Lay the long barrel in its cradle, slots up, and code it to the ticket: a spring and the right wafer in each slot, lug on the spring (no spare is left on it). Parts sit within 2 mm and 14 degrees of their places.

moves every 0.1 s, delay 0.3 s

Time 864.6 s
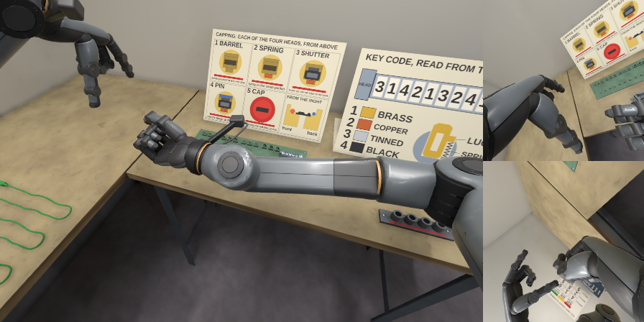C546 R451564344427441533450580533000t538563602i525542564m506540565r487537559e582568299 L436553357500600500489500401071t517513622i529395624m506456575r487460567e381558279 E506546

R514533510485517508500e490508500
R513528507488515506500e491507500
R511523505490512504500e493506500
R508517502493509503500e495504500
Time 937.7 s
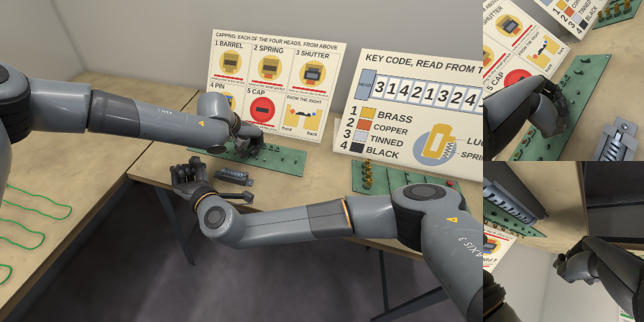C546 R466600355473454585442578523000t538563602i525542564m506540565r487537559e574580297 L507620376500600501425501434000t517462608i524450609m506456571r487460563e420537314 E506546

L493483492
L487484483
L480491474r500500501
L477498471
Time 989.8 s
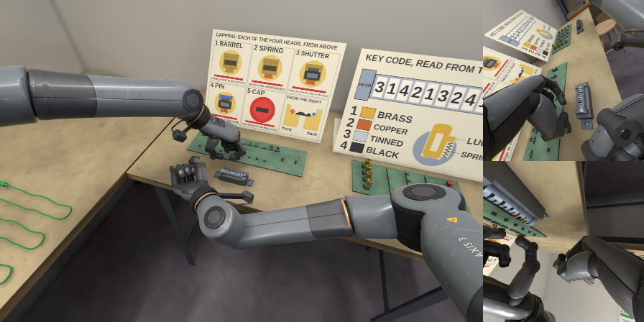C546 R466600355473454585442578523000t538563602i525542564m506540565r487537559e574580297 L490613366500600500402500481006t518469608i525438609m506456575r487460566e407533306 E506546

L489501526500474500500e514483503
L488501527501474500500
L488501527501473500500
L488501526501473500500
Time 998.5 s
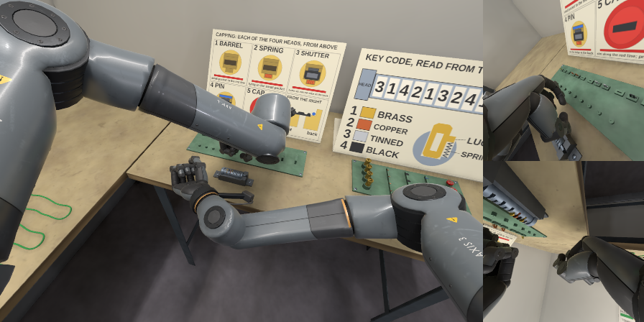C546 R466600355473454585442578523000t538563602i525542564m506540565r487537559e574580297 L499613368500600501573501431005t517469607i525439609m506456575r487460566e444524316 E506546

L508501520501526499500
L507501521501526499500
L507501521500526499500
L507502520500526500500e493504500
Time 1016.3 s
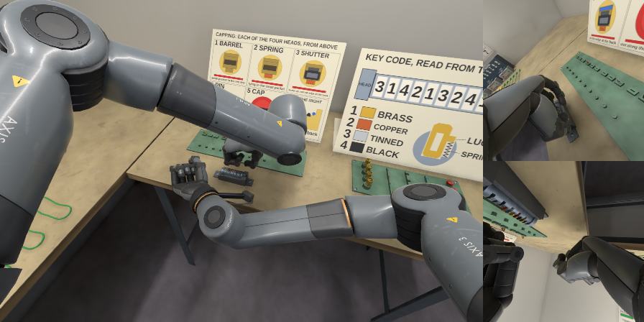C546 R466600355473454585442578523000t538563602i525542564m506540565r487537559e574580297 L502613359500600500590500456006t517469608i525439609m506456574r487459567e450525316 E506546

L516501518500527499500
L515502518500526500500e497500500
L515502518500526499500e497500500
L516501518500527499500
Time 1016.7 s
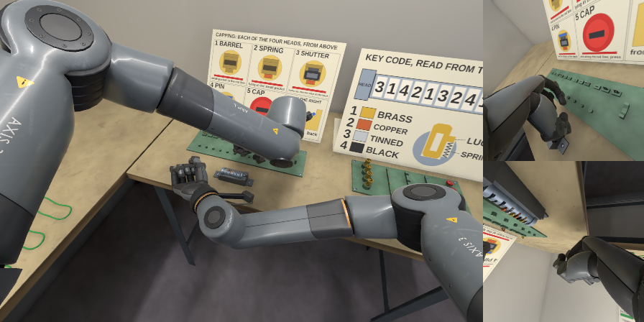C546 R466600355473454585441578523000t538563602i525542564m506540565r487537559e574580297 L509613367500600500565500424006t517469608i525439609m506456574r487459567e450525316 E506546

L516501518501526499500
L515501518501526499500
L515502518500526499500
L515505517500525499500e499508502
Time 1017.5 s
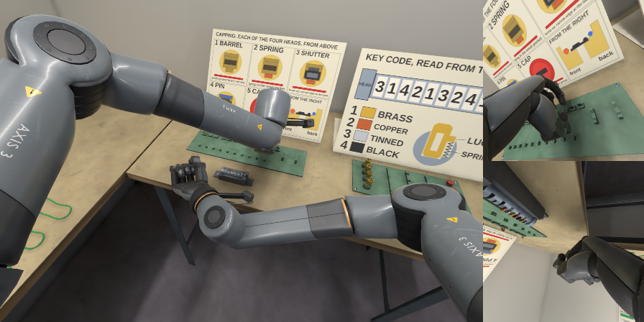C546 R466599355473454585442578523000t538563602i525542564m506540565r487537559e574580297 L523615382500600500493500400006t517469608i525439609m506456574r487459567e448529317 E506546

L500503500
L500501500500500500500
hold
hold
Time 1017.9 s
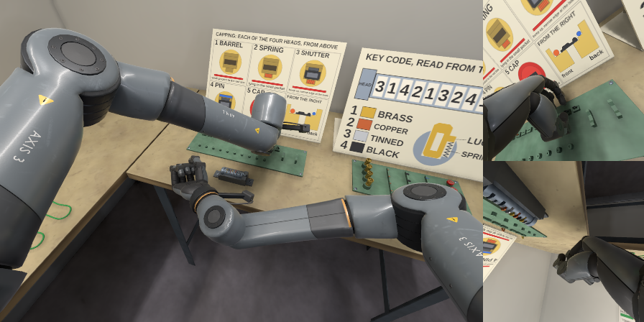C546 R466599355473454585442578523000t538563602i525542564m506540565r487537559e574580297 L524619384500600501485501401006t517469608i525439609m506456574r487459567e448532318 E506546

hold
Lt500495500i499505500
hold
Lt500495500i499505500
Li499505500
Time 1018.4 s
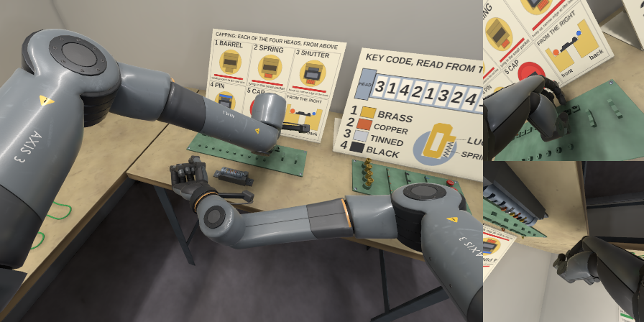C546 R466599355473454585442578523000t538563602i525542564m506540565r487537559e574580297 L524619384500600501485501401005t517469608i525439609m506456574r487459567e448533318 E506546

Lt500497500i499505500
Lt500497500i499505500
Lt501496500
Lt500495500
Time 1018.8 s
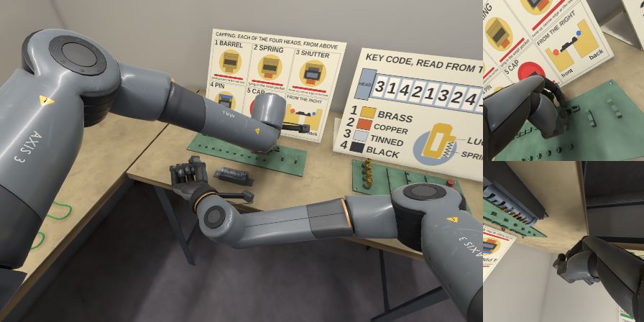C546 R466599355473454585442578523000t538563602i525542564m506540565r487537559e574580297 L524619384500600501485501401000t517464608i525446609m506456574r487459567e448533318 E506546

Lt501498498i500503498r500500499
Lt501497497i500505497m500500497r500500497
hold
Lt501496498m500500497r500500497
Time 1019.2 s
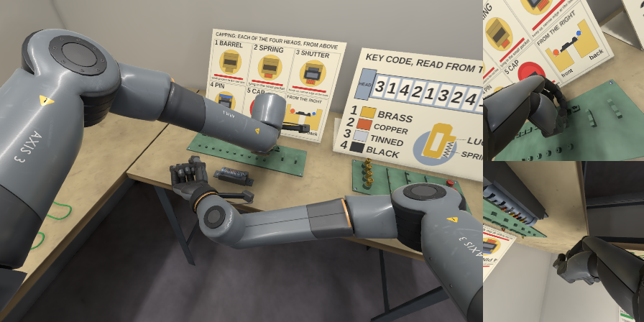C546 R466599355473454585442578523000t538563602i525542564m506540565r487537559e574580297 L525619384500600501485501401000t517460609i524449610m506456574r487459567e448533318 E506546

L500498499m500500497r500500497
L500494499m500500497r500500497
L500489500m500500497r500500497
L499484500500501500500m500500497r500499498
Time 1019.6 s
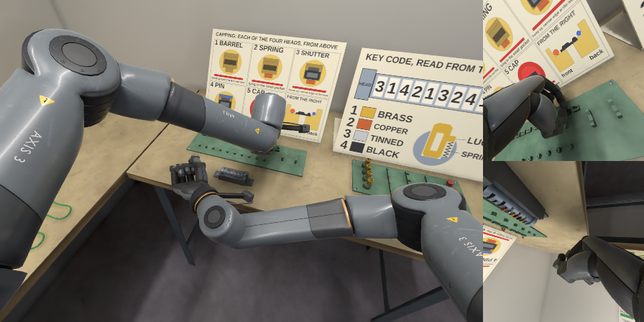C546 R466599355473454585442578523000t538563602i525542564m506540565r487537559e574580297 L524619384500600501485501401000t517461608i524450609m506456571r487459563e448533318 E506546

L496481495500507500500r500499498
L491480488500517500500m500499498e476481494
L485484483500525500500e468482492
L482492480499530500500e465487491
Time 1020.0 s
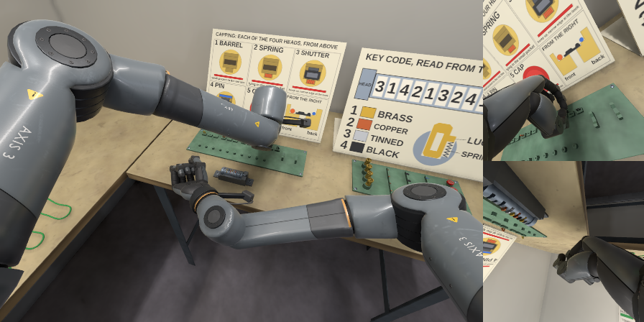C546 R466599355473454585441578523000t538563602i525542564m506540565r487537559e574580297 L524614384500600501483501402000t517461608i524450609m506456567r487459560e447530317 E506546

L482499479499532500500e469489490
L483500479499532500500
L483501479499531500500
L484500481500528500500
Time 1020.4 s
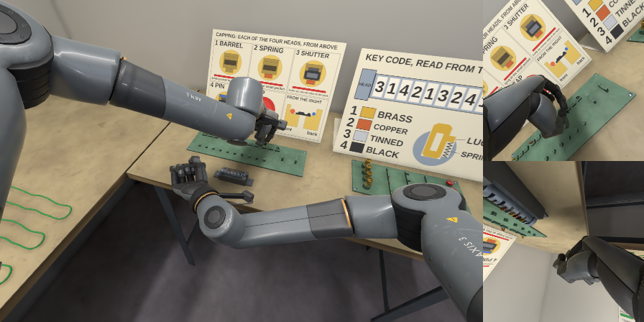C546 R466600355473454584442578523000t538563602i525542564m506540565r487537559e574580297 L518609376500600501447501415000t517461608i524450609m506455566r487458559e435524315 E506546

L485500482500526500500e480504494
L485500481499528500500e470522496
L483501479499531500500
L481500478499533500500
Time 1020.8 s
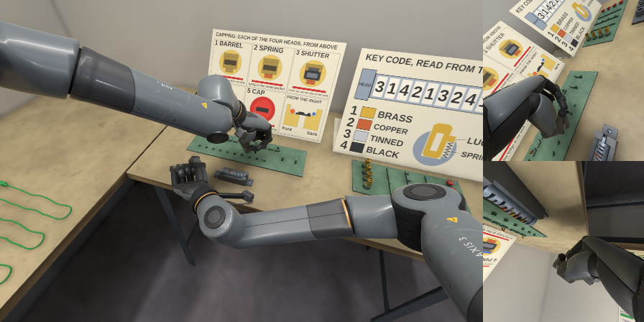C546 R466600355473454584441578523000t538563602i525542564m506540565r487537559e574580297 L510608368500600501416501446000t517461608i524450609m506455566r487458559e425518310 E506546

L482501478499532500500
L486503481499527500500
L489506486499521501500e495513500
L494505492499512501500e500504501
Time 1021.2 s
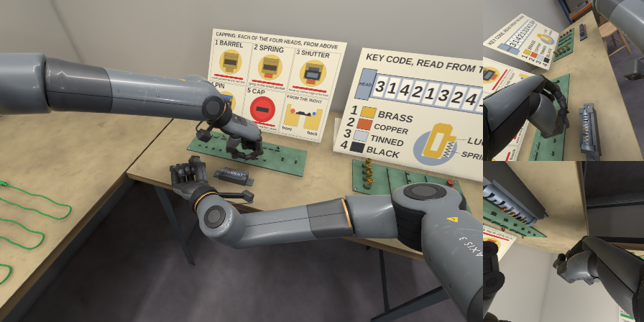C546 R466599355473454585442578523000t538563602i525542564m506540565r487537559e574580297 L503608359500600501401501490000t517461608i524450609m506455566r487458559e413529308 E506546

L498503497
L500501499499501500500
hold
hold
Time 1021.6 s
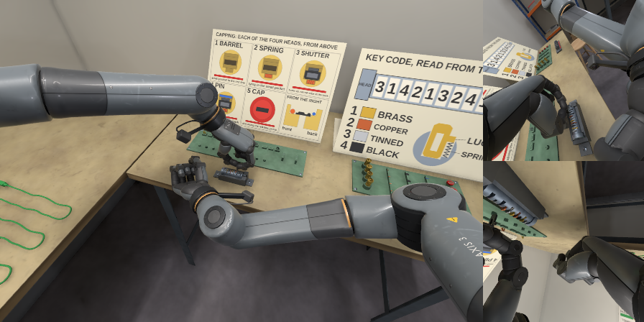C546 R466600355473454585442578523000t538563602i525542564m506540565r487537559e574580297 L499610354500600501401500515000t517461608i524450609m506455566r487458559e409535308 E506546

L500503500
L500506500
L500506500
L500504500
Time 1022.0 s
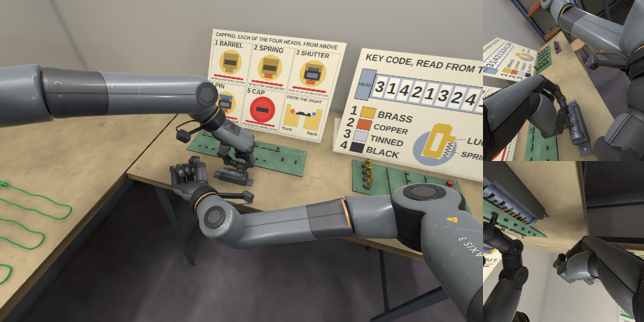C546 R466600355473454585442578523000t538563602i525542564m506540565r487537559e574580297 L499611354500600500401500516000t517461608i524450609m506455566r487458559e410535308 E506546

L500503500
L500503499
hold
L500500500
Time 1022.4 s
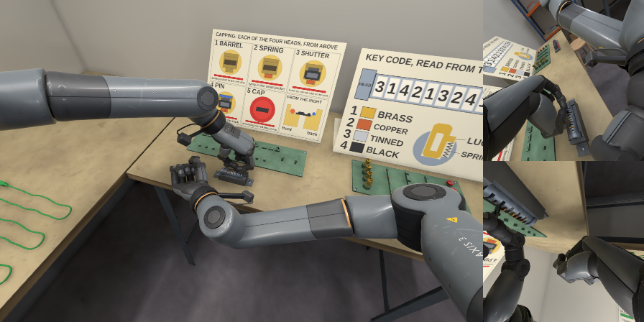C546 R466600355473454585442578523000t538563602i525542564m506540565r487537559e574580297 L499613354500600500401500516000t517461608i524450609m506455566r487458559e410536309 E506546

hold
hold
L500502500
L500504500
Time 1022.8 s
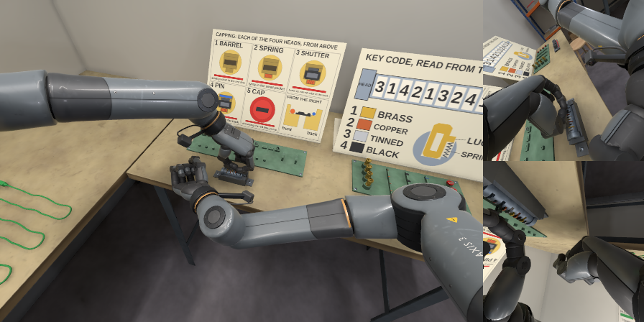C546 R466600355473454585442578523000t538563602i525542564m506540565r487537559e574580297 L499613354500600500401500516000t517461608i524450609m506455566r487458559e410537309 E506546

L500504500
L500503500t501497499i500503498
Lt500499499i500501499
Lt500501500i500499500
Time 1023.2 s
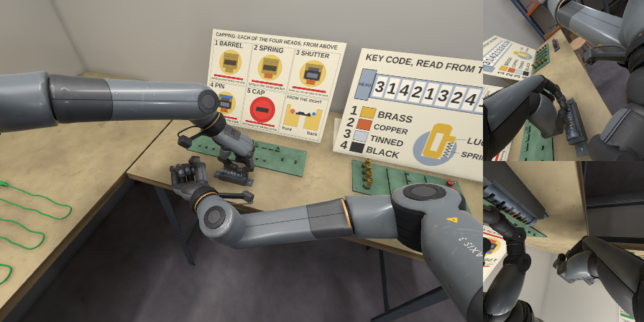C546 R466600355473454585442578523000t538563602i525542564m506540565r487537559e574580297 L499615354500600500401500516000t517461608i524450609m506455566r487458559e410537309 E506546

Lt500503500i500495500m500500502r500501502
Lt500509501i501490500m500501505r500501505
Lt501507500i501490500m500500506r500501505
Lm500500505r500500505
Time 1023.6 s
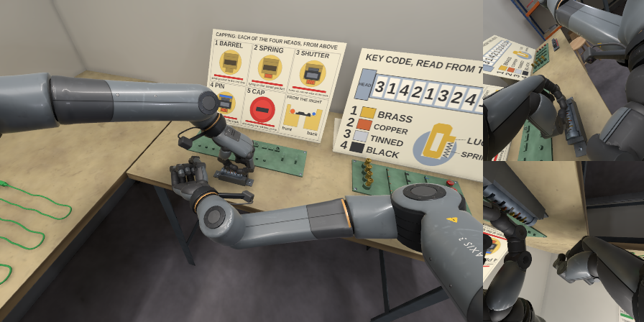C546 R466600355473454585442578523000t538563602i525542564m506540565r487537559e574580297 L499615354500600500401500516000t517462608i524449609m506455566r487458559e410537309 E506546

Lm500500504r500500503
Lr500500502
L500497500500499500500m500500502
L498493503500497500500
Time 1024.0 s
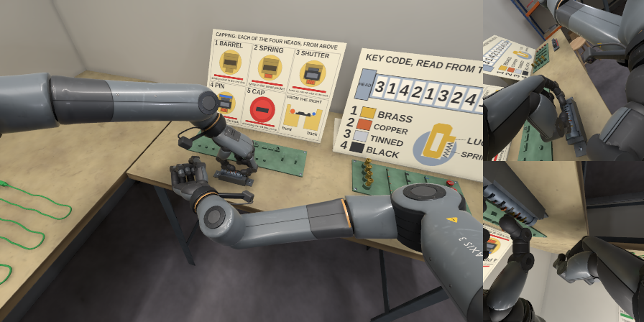C546 R466600355473454585442578523000t538563602i525542564m506540565r487537559e574580297 L499615354500600500401500516006t517469608i525438609m506456572r487460565e410537309 E506546

L493493511500490500500
L488495519500482500500
L485498524500477500500e496488495
L483500527500475500500
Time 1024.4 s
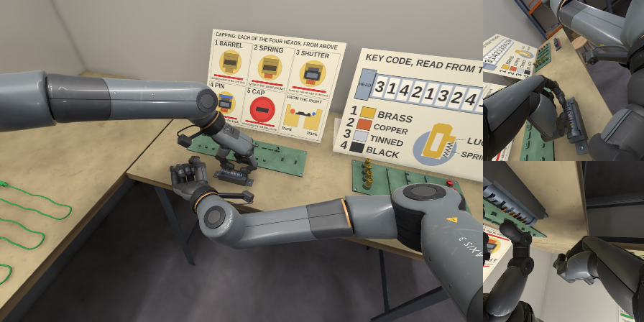C546 R466600355473454585441578523000t538563602i525542564m506540565r487537559e574580297 L498613355500600500401500512006t517470608i525438609m506456575r487460566e409537309 E506546

L483501529501474500500
L482501529501473500500
L482501528500473500500e505483498
L482501528500473500500
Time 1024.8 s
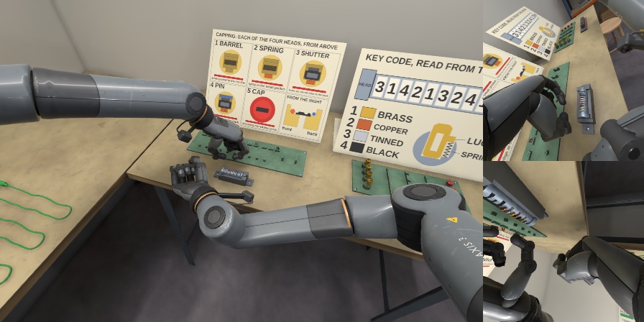C546 R466600355473454585442578523000t538563602i525542564m506540565r487537559e574580297 L492613366500600500403500476006t517470608i525438609m506456575r487460566e408533306 E506546

L483501529501473500500
L483501529501473500500
L483501529501473500500
L482501529501473500500
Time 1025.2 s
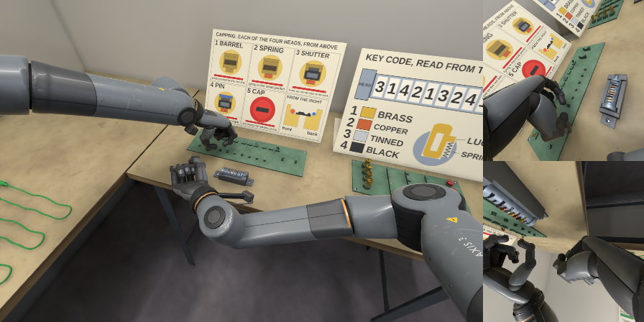C546 R466600355473454585442578523000t538563602i525542564m506540565r487537559e574580297 L484613379500600499420500440006t517470608i525438609m506456575r487460566e410526306 E506546

L482501529501473500500
L482502529500474501500e508508507
L484506526500476501500e511510509
L487509522501480500500e510511508
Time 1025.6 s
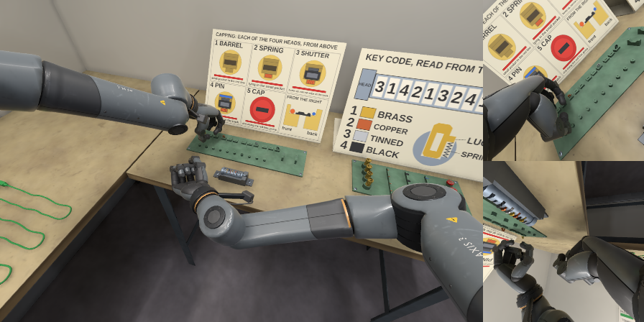C546 R466600355473454585442578523000t538563602i525542564m506540565r487537559e574580297 L476614392501600500451501413006t517469608i525438609m506456575r487460566e414524307 E506546

L492511514501487500500
L497510506
L500507501
L500503500
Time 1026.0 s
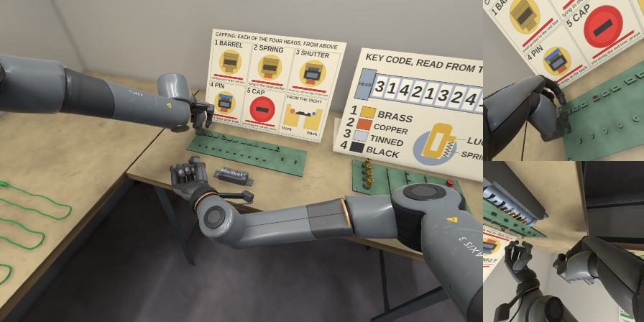C546 R466599355473454585442578523000t538563602i525542564m506540565r487537559e574580297 L470617402501600500482500402006t517469608i525438609m506456575r487460566e418528311 E506546

L500501500500499500500
hold
hold
hold
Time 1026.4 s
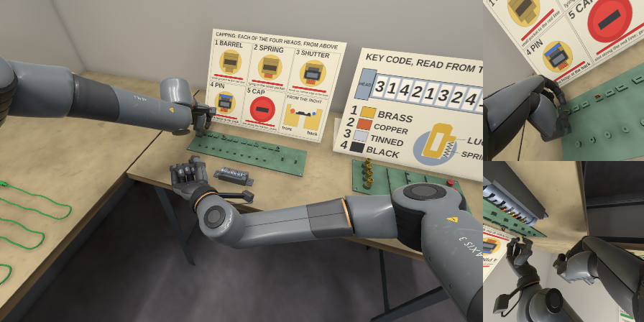C546 R466599355473454585442578523000t538563602i525542564m506540565r487537559e574580297 L470619403501600500484501401006t517469608i525438609m506456575r487460566e419530312 E506546

L501498499
hold
hold
hold
L500501500
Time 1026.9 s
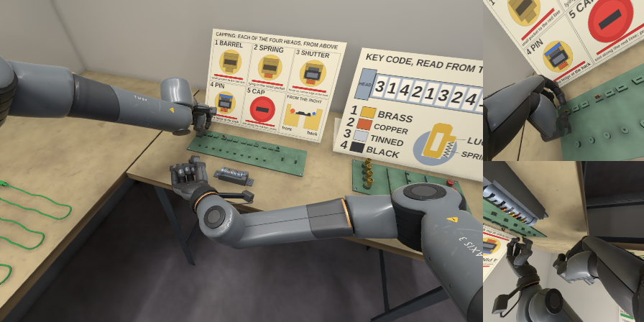C546 R466599355473454585442578523000t538563602i525542564m506540565r487537559e574580297 L470619403501600500485500401006t517469608i525438609m506456575r487460566e419530312 E506546

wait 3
Lt500495500i500505500
hold
Li500505500
Lt500497500i500505500
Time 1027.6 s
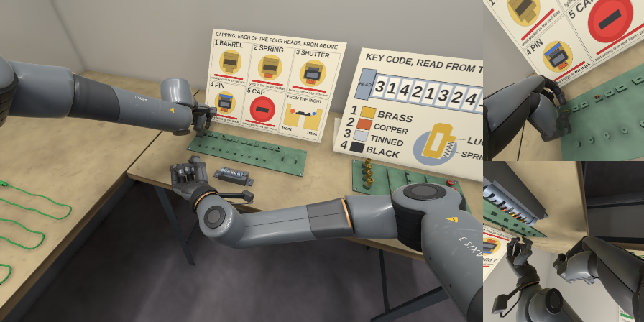C546 R466599355473454585442578523000t538563602i525542564m506540565r487537559e574580297 L470619403501600500485500401006t517469608i525438609m506456575r487460566e419531312 E506546

Li500505500
Lt500497500i500505500
Lt500496500i500504500
Lt500496500
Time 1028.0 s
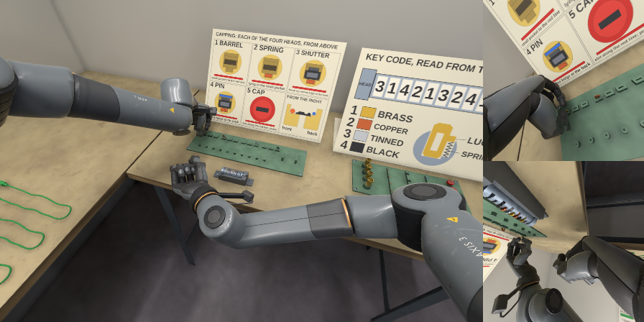C546 R466599355473454585442578523000t538563602i525542564m506540565r487537559e574580297 L470619403501600500485500401000t518465608i525444609m506456575r487460566e419531312 E506546

Lt500496500
Lt500499499i500503498m500500499
Lt501498498i500505497m500500497r500500497
hold
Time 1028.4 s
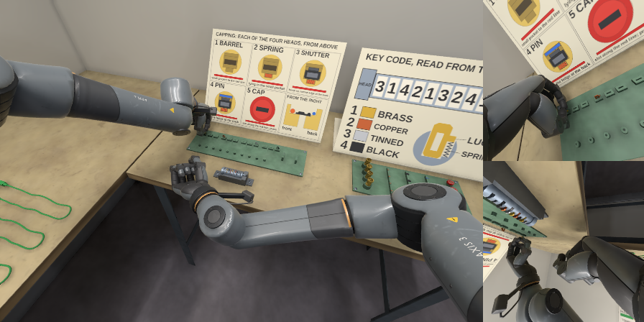C546 R466599355473454585442578523000t538563602i525542564m506540565r487537559e574580297 L470619403501600500485500401000t517461608i524449610m506456575r487460566e419531312 E506546

L500498500t501496498m500500497r500500497
L500494500m500500497r500500497
L500490500m500500497r500500497
L500486499m500500497r500500497
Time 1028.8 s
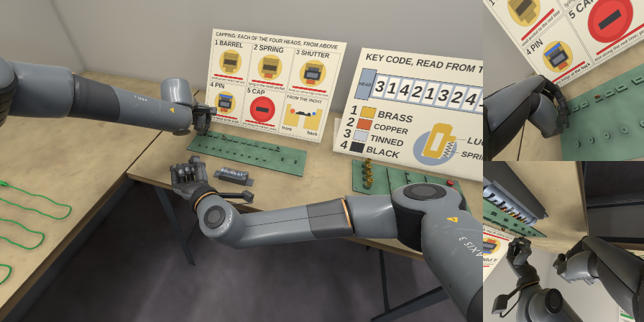C546 R466599355473454585442578523000t538563602i525542564m506540565r487537559e574580297 L470619403501600500485500401000t517461608i524450609m506456572r487460564e419530312 E506546

L503483494501496501500m500500497r500499498
L508479487500488501500m500500497
L513482479500481500500r500499499
L517491471500475500500e508486499
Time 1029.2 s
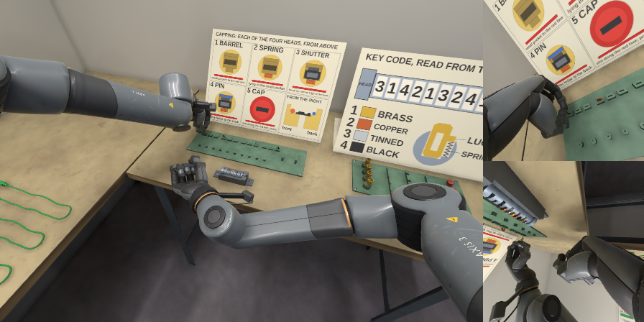C546 R466599355473454585442578523000t538563602i525542564m506540565r487537559e574580297 L470615403501600500485500401000t517461608i524450609m506456569r487460560e418528311 E506546

L519498468500471500500
L520500467500470500500
L520501467499470500500
L521501467499470501500e529495508
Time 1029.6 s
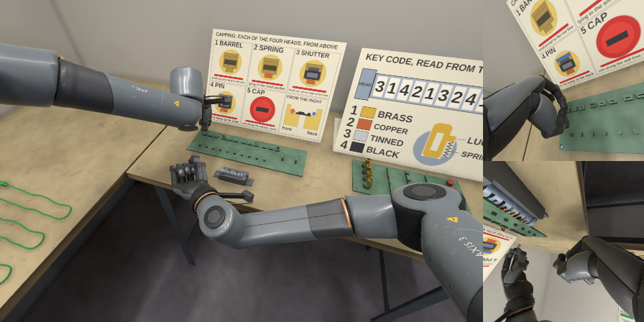C546 R466599355473454584442578523000t538563602i525542564m506540565r487537559e574580297 L475609394501600501511501401000t517461608i524450609m506456566r487458559e419523310 E506546

L521501466499470501500e532495508
L520500466499470501500e531498507
L520500467499470500500e530501506
L520501467499469500500e530502505
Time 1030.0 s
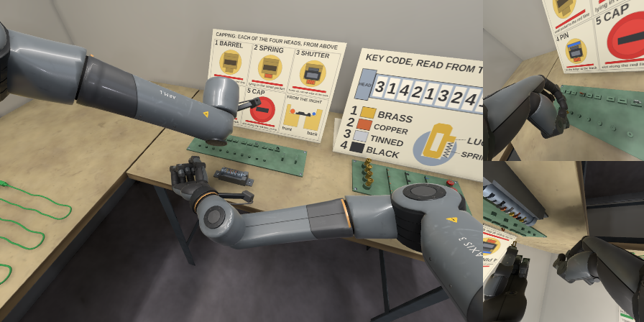C546 R466600355473454585442578523000t538563602i525542564m506540565r487537559e574580297 L483609380501600501554501416000t517461608i524450609m506456566r487458559e428521312 E506546

L520501467499470501500
L519500468499472501500
L516502473500476500500t501496498
L512505480500482500500
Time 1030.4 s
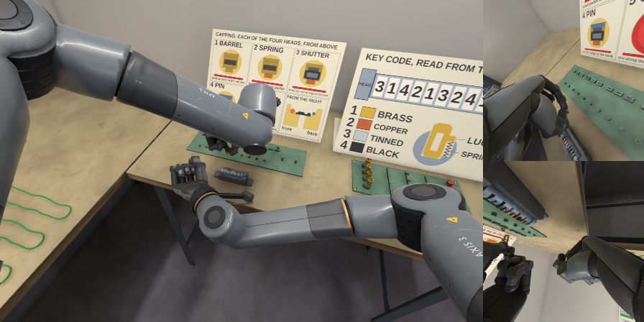C546 R466600355473454585442578523000t538563602i525542564m506540565r487537559e574580297 L491609365501600501585500448000t517461608i524450609m506456566r487458559e440520314 E506546

L507507488499489500500
L503505495
L501502499499499500500
hold
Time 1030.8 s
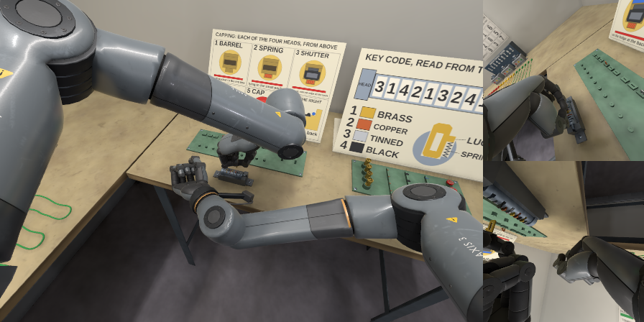C546 R466600355473454585441578523000t538563602i525542564m506540565r487537559e574580297 L498610354500600502598500480000t517461608i524450609m506456566r487458559e449523315 E506546

hold
hold
L500502500
L500504500
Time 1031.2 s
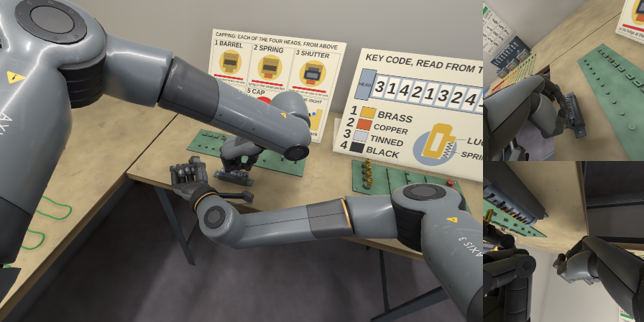C546 R466600355473454585442578523000t538563602i525542564m506540565r487537559e574580297 L499611353500600501599500485000t517461608i524450609m506456566r487458559e450524316 E506546

L500505500
L500504500
L500503500
L500503500
hold
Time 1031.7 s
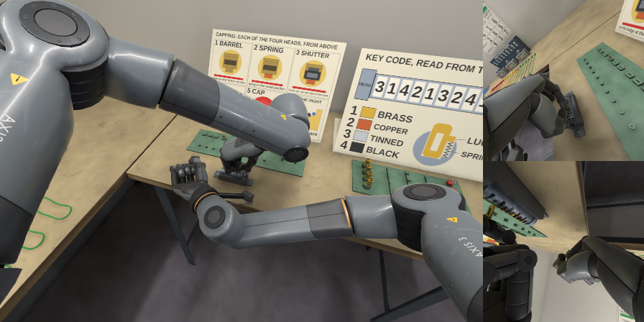C546 R466600355473454585442578523000t538563602i525542564m506540565r487537559e574580297 L499612353500600501599500484000t517461608i524450609m506456566r487458559e450525316 E506546

hold
hold
L500502500
L500504500
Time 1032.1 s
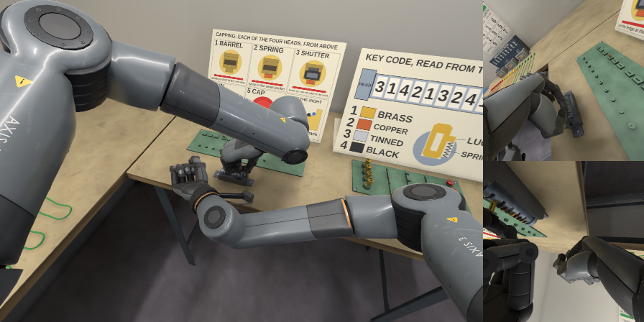C546 R466600355473454585442578523000t538563602i525542564m506540565r487537559e574580297 L499614353500600501599500484000t517461608i524450609m506456566r487458559e450525316 E506546

L500505499
L500504499t501497498i500501498m500500502r500500502
Lt500499499i500499499m500500505r500501505
Lt500503500i500496500m500500506r500501505
Lt500509500i501491500m500500506r500501505
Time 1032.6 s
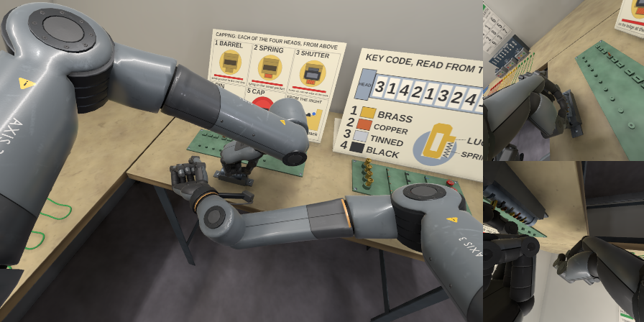C546 R466600355473454585442578523000t538563602i525542564m506540565r487537559e574580297 L499615353500600501599500485000t517461608i524450609m506456566r487458559e451526316 E506546

Li501490500
Lt500505500r500500502
Lm500500501
Lm500500501
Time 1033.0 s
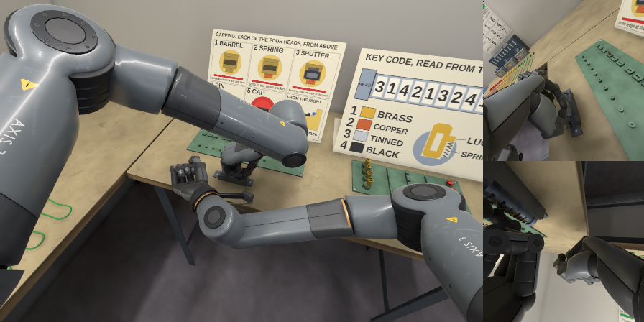C546 R466600355473454585442578523000t538563602i525542564m506540565r487537559e574580297 L499616353500600501599500484000t517464607i525445609m506456572r487460564e451526317 E506546

L500499500
L500496501500501500500
L501493502500503500500
L504493508500511500500
